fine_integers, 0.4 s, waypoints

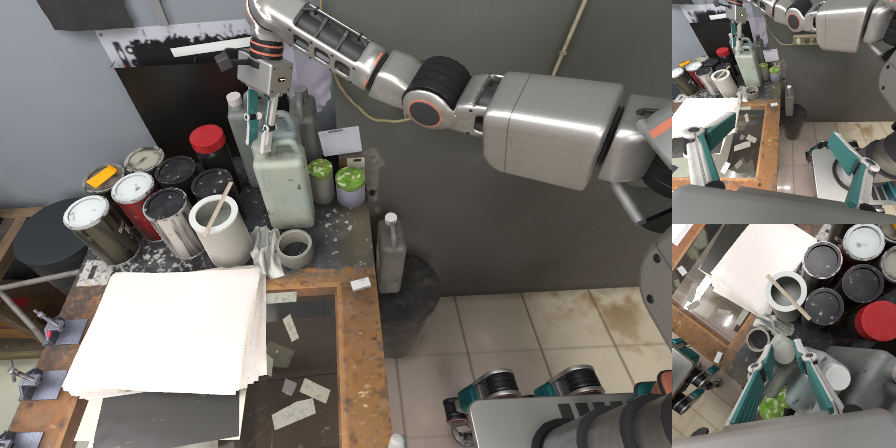R 701 -584 288, 26 27 -93, 72 -69 0, 33. L 410 36 422, 3 -82 -57, -97 11 -20, 144. Camera 516 79 828, 3 -61 -79, -100 3 -6
70065,-58447,28794,-27111,-11577,-5262,3340,40950,3585,42245,14934,-18567,9921,14400

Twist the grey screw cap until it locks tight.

69916,-58341,28390,-30501,-2479,-5923,2264,40947,3567,42242,14935,-18566,9921,14400
